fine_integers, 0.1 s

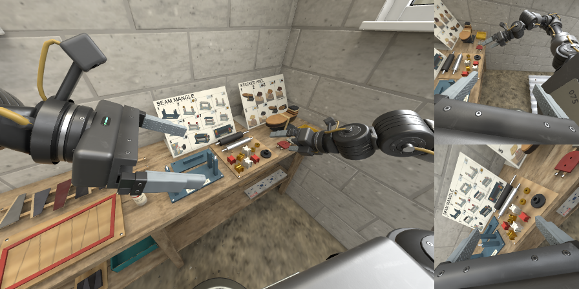R 471 -396 1023, 79 25 -56, -18 -77 -61, 110. L 310 -27 1218, 7 -86 -51, -100 -7 -3, 110. Base. Head -17 40. Camera 131 -26 1377, 73 -22 -65, -29 -96 0
47090,-39605,102335,-23240,6087,-10768,11000,30959,-2695,121778,16452,-15708,9732,11000,0,0,0,-2969,7020

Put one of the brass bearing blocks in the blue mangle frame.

49174,-34146,99354,-23841,4480,-10190,11000,30976,-2638,121759,16441,-15702,9732,11000,-1,-1,-1,-2988,7046
